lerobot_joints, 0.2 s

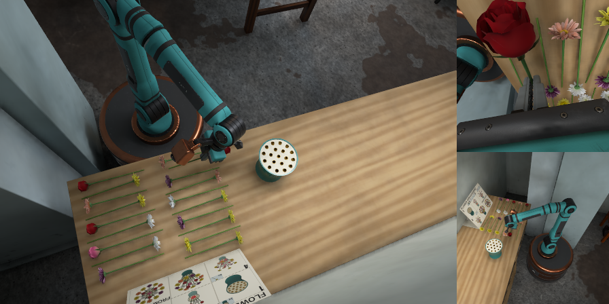R joints -14 -10 117 -17 85 119, 503 40 909, -11 -32 -94, 97 -22 -4, 4. Base. Camera 832 -184 1968, -26 28 -92, 51 85 11
{"j1.pos": -13.5, "j2.pos": -10.1, "j3.pos": 116.7, "j4.pos": -16.9, "j5.pos": 84.6, "j6.pos": 119.4, "grip.pos": 4, "forward.pos": 0.0, "left.pos": 0.0, "turn_left.pos": 0.0}

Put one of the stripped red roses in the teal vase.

{"j1.pos": -11.8, "j2.pos": -7.2, "j3.pos": 107.0, "j4.pos": -2.4, "j5.pos": 87.4, "j6.pos": 115.3, "grip.pos": 6, "forward.pos": 0.0, "left.pos": -0.1, "turn_left.pos": 0.0}
